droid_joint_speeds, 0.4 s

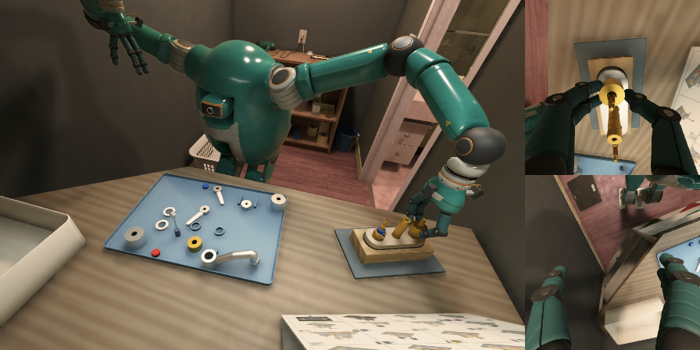R joints 114 88 -46 126 133 -111 -14, 291 -241 310, 0 0 -100, 0 100 0, 126, tips 0 -75 146, 12 74 147, -12 74 147. L joints 73 130 -93 80 -56 69 -6, 204 729 103, -1 1 -100, 84 54 0, 27, tips 0 23 146, 12 -21 147, -12 -20 147. Torso joints 447. Base. Camera 753 580 545, -67 -39 -63, -55 83 7

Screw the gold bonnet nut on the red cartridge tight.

[-0.01, 0.00, 0.00, 0.00, 0.00, 0.00, 0.00, 0.00, 0.000, 0.000, 0.000, 0.000, 0.000, 0.000, 0.000, 0.000, 0.000, 0.24, 0.01, -0.13, 0.02, -0.13, 0.05, -1.94, 0.91, 0.000, 0.009, 0.002, 0.000, -0.005, 0.002, 0.000, -0.002, 0.000, 0.001, 0.000, 0.000, 0.000]
